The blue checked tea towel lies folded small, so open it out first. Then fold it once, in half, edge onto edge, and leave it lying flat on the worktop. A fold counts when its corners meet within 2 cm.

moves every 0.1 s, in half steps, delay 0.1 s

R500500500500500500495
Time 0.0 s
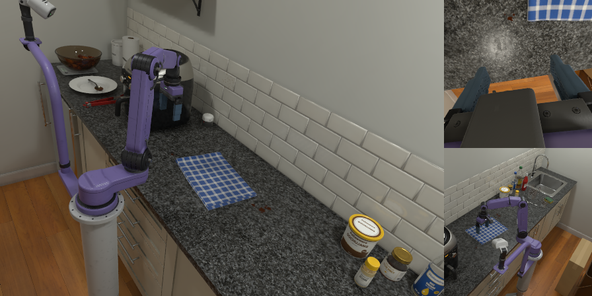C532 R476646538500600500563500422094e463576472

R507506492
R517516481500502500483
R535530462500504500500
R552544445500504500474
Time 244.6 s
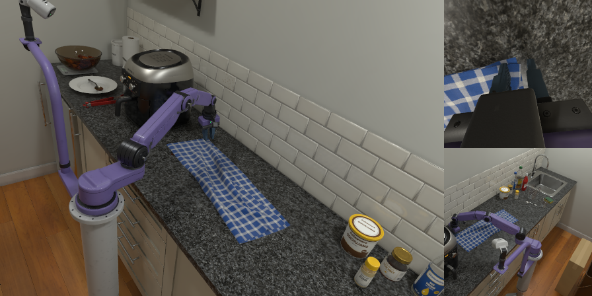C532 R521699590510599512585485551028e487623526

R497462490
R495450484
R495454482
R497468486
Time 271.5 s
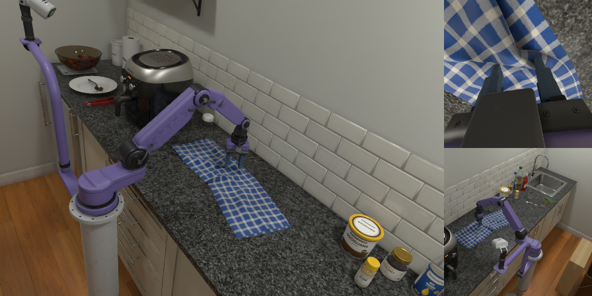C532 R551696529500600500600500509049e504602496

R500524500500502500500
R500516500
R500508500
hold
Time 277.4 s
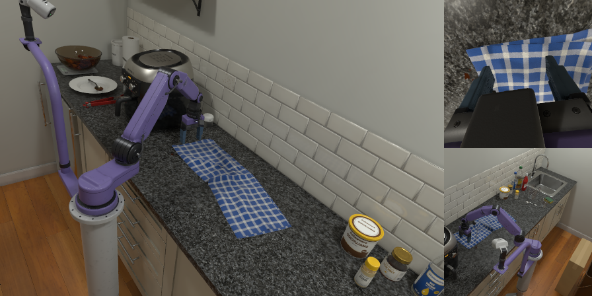C532 R500692567500600500580500560080e474599516

R484506493498502502468
R473512488
R465516482500504500460
R463520482500504500460
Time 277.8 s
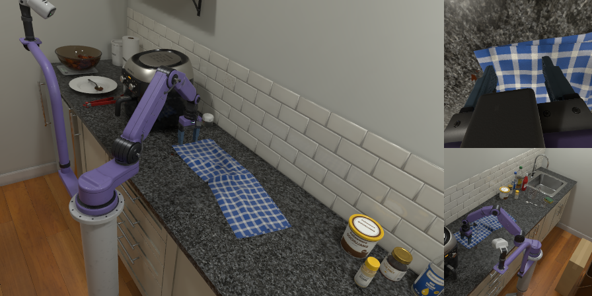C532 R495694565500600499581501559055e473598516

R467522484500504500483
R477520488
R486520493
R496516498
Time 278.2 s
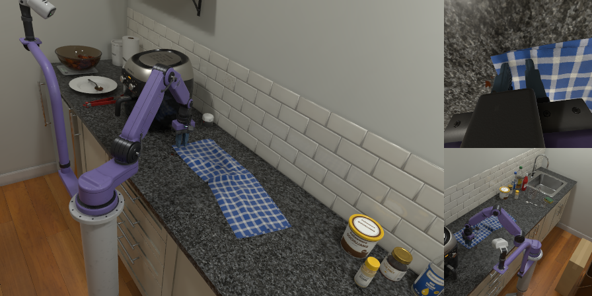C532 R489698562500600499582500557024e470596516

R500510500
R500504500
hold
hold
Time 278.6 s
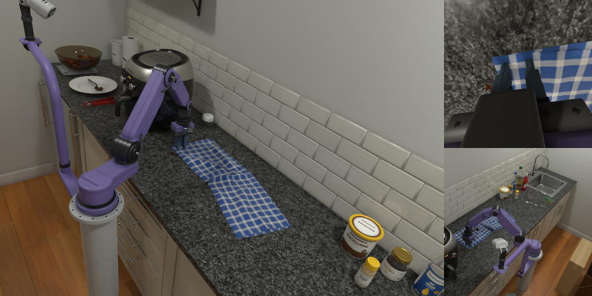C532 R489700562500600499582501557024e470597516

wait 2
R500502500
R500504500
R500504500
hold
R500506500
R500504500
R498504502
R494504506500502500500
R485504515500504500500
R476504523500504500500
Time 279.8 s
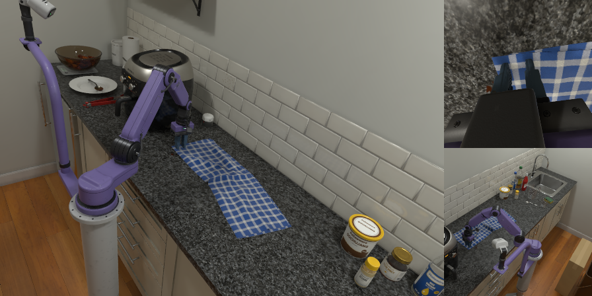C532 R488700563500600500583500556024e470597517

R470504528500504500500
R468504532500506500500
R468504530498506500500
R470504530500506500500
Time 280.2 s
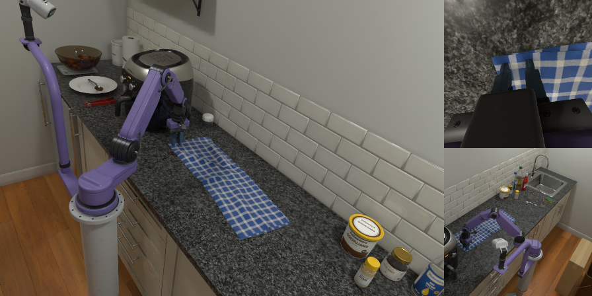C532 R482700569500600500585500553024e466599520

R472504526500504502500
R481506519500504502500
R487506511
hold
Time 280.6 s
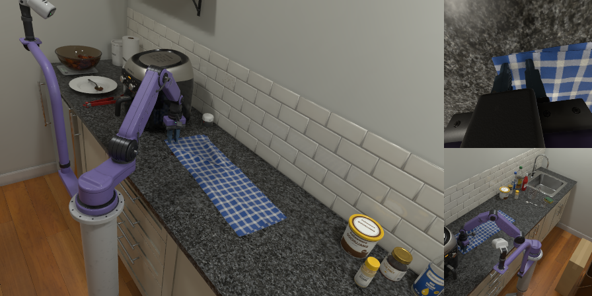C532 R478700574499600500587501550024e463601523

hold
hold
R498494500
R500484500498502500503
R508476503500508498500
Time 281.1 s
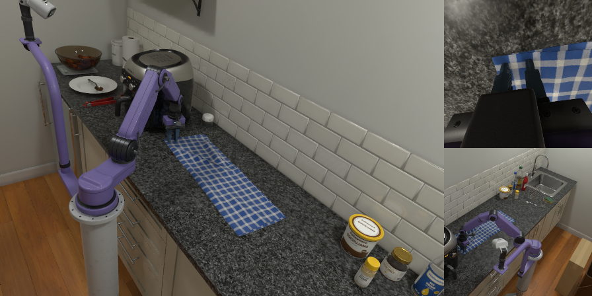C532 R477700574499600500587501550024e463601523

R518470503502516498508
R530474506502524498500
R538482506504532498505
R540488507504536498500
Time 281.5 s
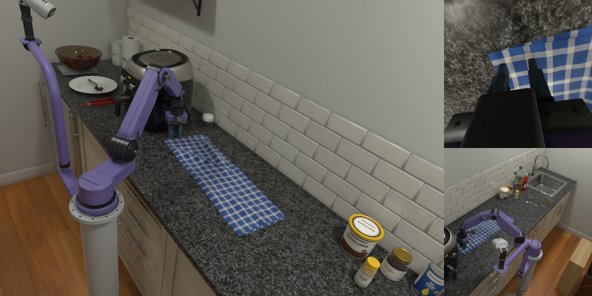C532 R481694575501600501592499539032e464599521

R540488507504536498505
R540486509502534498500
R542486509502534496505
R542488507504536496500
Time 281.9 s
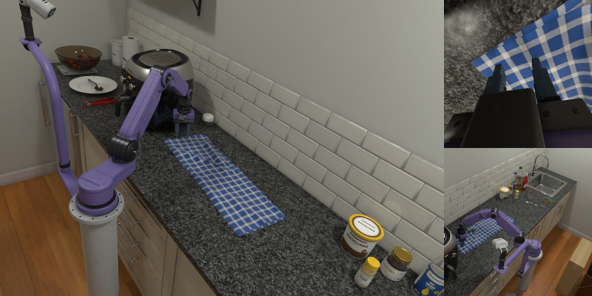C532 R490691576502600503599497513042e467600521

R542488507504536498504
R540490509504534498500
R540494509504534498503
R542500509504536498500
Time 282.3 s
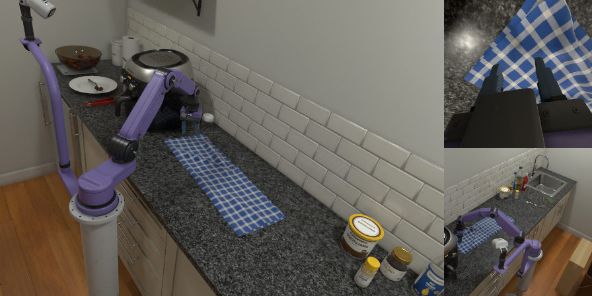C532 R499689578505600505599495486051e471602521

R541506511506536498503
R541508511506534498500
R539510513506534498503
R539510513506534498500
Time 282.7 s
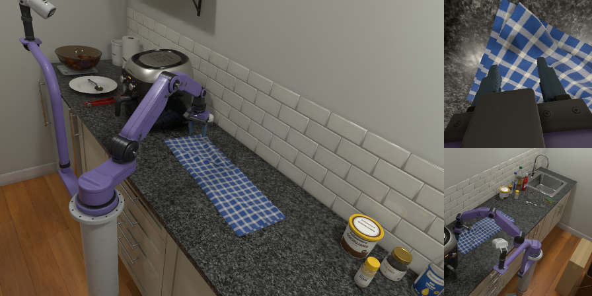C532 R509690581508599507590496456060e476607522

R541510511506534498500
R541510511504534498500
R539508513504534498505
R539508513506534498500
